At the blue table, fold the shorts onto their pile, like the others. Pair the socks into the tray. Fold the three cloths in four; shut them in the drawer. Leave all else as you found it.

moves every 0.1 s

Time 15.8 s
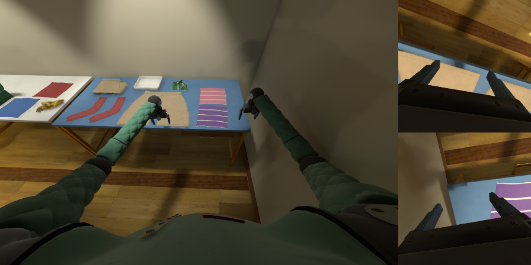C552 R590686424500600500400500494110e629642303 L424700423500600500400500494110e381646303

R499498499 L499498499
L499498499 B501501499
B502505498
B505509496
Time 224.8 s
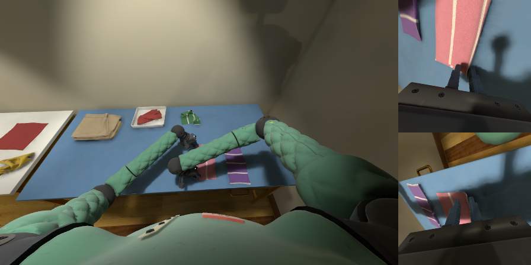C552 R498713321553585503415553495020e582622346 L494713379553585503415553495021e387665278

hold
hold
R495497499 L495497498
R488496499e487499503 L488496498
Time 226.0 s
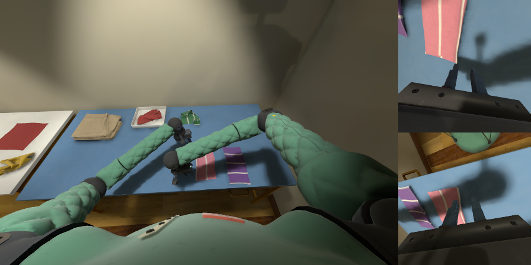C552 R483701320530595501405531495028e582614351 L480701378530595502405530495029e378657284

R496493499500500505500 L497492499500500504500
hold
L500499499
hold
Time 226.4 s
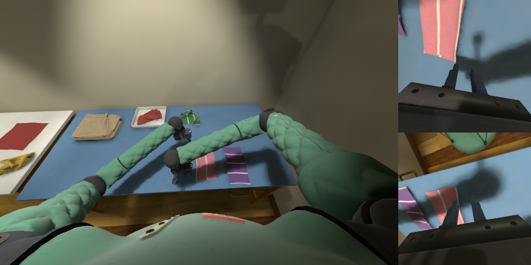C552 R483700320527596501404527495028e584614351 L479700378528596502404528495029e378656285

hold
hold
R502499499 L502499499
R502499499 L502499499
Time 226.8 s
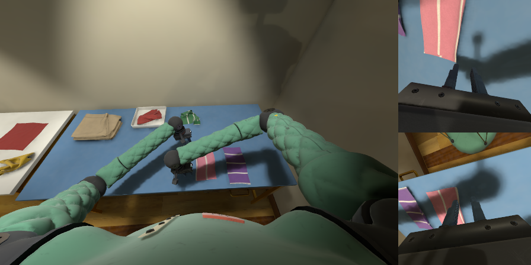C552 R483700320527596501404528495028e584614351 L480700378528596502404528495029e378656285

hold
hold
R505497508501499501500 L497497503501501502500
R511494519501498502500e516485504 L492495509501501503500
R517490532502497504500e526478505 L488493515502502504500
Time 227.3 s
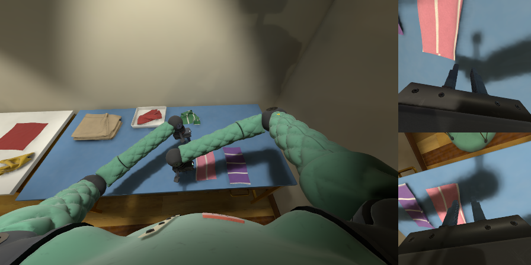C552 R485699325526596503404526494028e588611351 L478699380526597502404526496029e378655287

R520488539503496506503e533476503 L485493518503503506503
R522487544503496507500e537474501 L482492520504503507500
R521487543503496506500 L481491521504503506500
R521487543503495506500 L481491520504503506500
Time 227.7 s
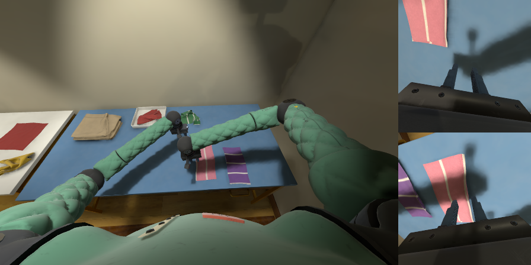C552 R493694342517598508402518489031e602600351 L470697389518598506402518501032e375650292

R521486544504495506500 L482491521504503506500
R522486543504496506500e532480494 L482492520504503506500
R522487543503496506500e529480494 L481491521504503507500
R520488544503496506500e526482494 L482491520504503506500
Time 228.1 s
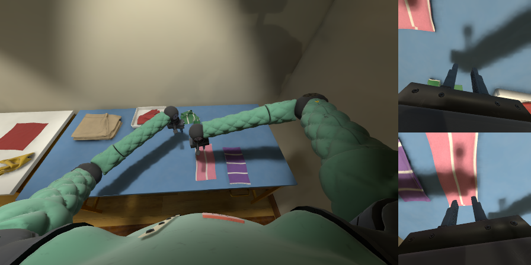C552 R502689361508599513402510483031e616591349 L462693398509599511401508507032e373645297

R519489546503495506500e522484494 L482491522504503506500
R514491547503496505500e512488497 L484493523503503506500
R507495547502497503500e500493502 L488493524503503505500
R500500549501498501500e489497507 L490496525503504504500
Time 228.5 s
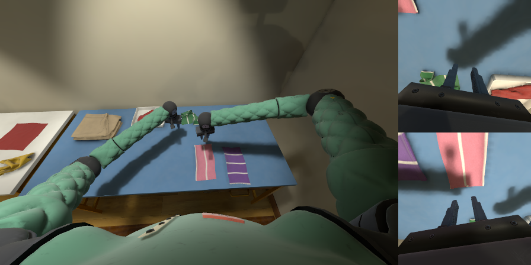C552 R508686382500599517403504477031e623585347 L455691408501599515401499511032e372641303

R495503549500498500500e480500511 L493497527502504503500
R493504549500498500500e476501512 L497499527501504502500
R493504548501498500500e474502512 L501499526501504501500
R494503548501498500500 L503499526500504501500
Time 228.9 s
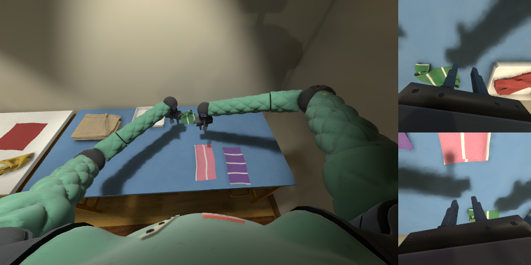C552 R506688404499599517403504474031e615584351 L454691420499599517402496518032e377637309

R494503546 L503499526500504501500
R494503548501498500500 L504500526500504501500
R493504548501498499500e463507512 L502500526501504501500
R493504548501498499500e460507512 L503500526501504500500
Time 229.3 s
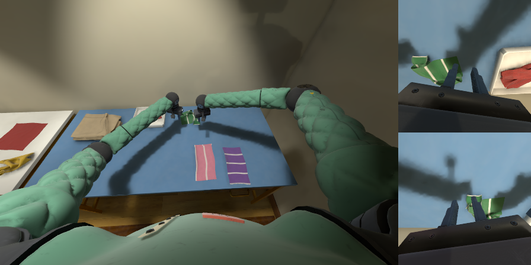C552 R503691425499599517404504472031e604586355 L455692432499599517403495524032e384634317

R493503546e460509510 L502500526501504500500
R495502537500499500500e465509507 L502499520500503501500
R497501526 L501499514500502501500
R499500513501499500500 L502498507
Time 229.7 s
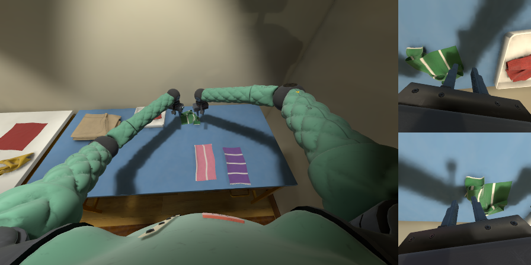C552 R501692442499599516405504470031e593587358 L456692441499599517404494528032e390631322

hold
R500498498 L500497498
hold
hold
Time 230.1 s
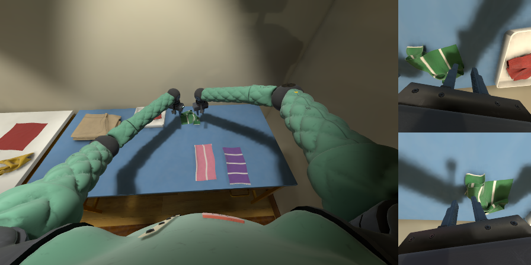C552 R501692443499598517405505469031e592588358 L456692441499598517404494528032e390631323

hold
R499499499 L499499500
R498498499 L498499500
hold
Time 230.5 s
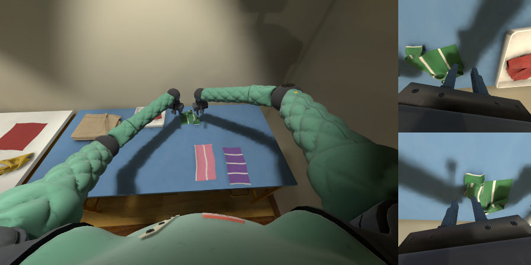C552 R501693443499599517405505469031e592588358 L455692442499599517404494528032e390631323

hold
hold
R499500497499502500500 L498499498500504500500
R497502496499505500500 L496499497499508500500
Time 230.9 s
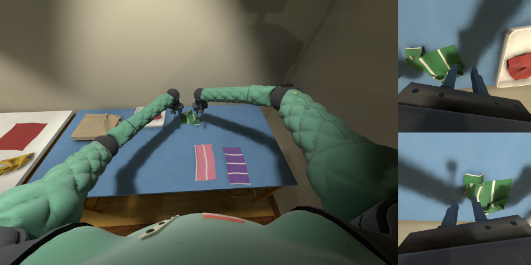C552 R500693442499599516404504471031e591588358 L454693442500599517405494532032e390630323

R495504495498507500500 L492499497498512501500
R494505495497509501500 L490499497498516502500
R493505494497510501500 L489500496497517501500
R493505494497510501500 L489500496497518501500e500490508
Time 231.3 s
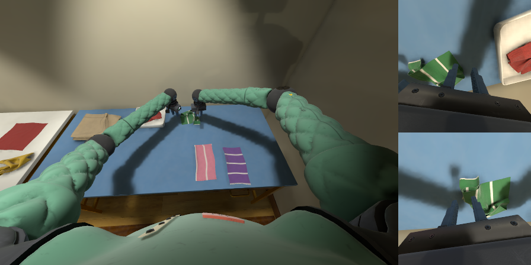C552 R497696440500599512401502484031e588591358 L450693440501599513416494553032e387628322

R494505494497509500500 L489499496498518501500
R494506493497510500500 L489499496498518502500
R493506493497510501500 L490500496497517502500
R494506493497510501500 L489499496497517501500
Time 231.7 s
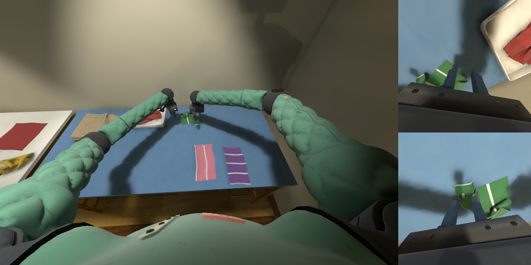C552 R495699438501600508400501497031e585594358 L446694439502600509431495572032e383625323

R494505494497510501500 L489499496497517501500
R493505494497510501500e478510500 L489500496497518502500
R493507494497509501500 L490500496497518502500
R494508494497509501500 L489500496498517501500
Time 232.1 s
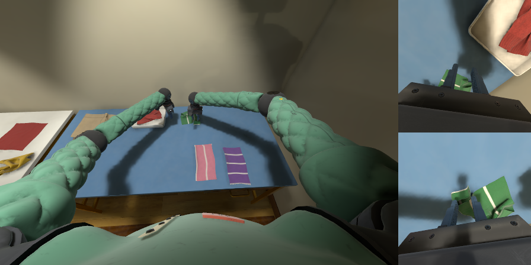C552 R491703436501600502401500513031e581596358 L440695438502600504455497589032e381622324

R495512494498508500500 L490499496498517501500
R497514496498506500500 L490499496498516501500
R500512497 L492498497498513501500
R501509498 L494499498498510501500
